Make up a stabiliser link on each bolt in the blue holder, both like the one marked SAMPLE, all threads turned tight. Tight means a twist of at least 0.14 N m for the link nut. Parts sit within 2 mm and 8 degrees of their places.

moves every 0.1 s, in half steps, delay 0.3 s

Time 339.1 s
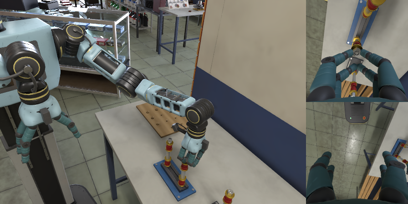C534 R440603353500600500574500567112t519434631i519566631m481566631r481434631e373561319 L542655383500600500574500567012t519514631i519485631m481494628r481507628e485605436

L482500502500588500500t500499500i500501500m500501500r500499500
L492498503500520500500t500502500i500498500m500498500r500502500
L506498501500446500500t500504500i500496500m500496500r500504500
L514498503500390500500t500505500i500494500m500492501r500507501
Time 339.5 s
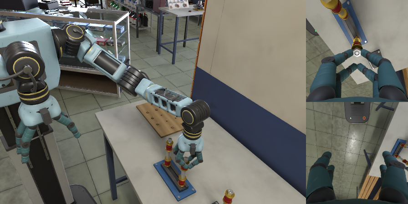C534 R440603353500600500574500567112t519434631i519566631m481566631r481434631e373561319 L539655382501600500600499495013t519514631i519485631m481494628r481507628e486606439

L518498505500358500500t500505500m500490502r500509502
L519498511500346500500t500502500i500498500m500491502r500508502
L515498516500342500500r500506502
L513498520499340498500m500496501r500504501
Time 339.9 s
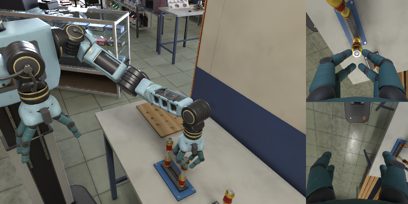C534 R440603353500600500574500567112t519434631i519566631m481566631r481434631e373561319 L540655383500600500595500531023t519519631i519480631m481487629r481513629e486605437

L508498523499340498500
L502498525499340498500
L497498525500340500500m500499500
L493498526500340500500m500499500
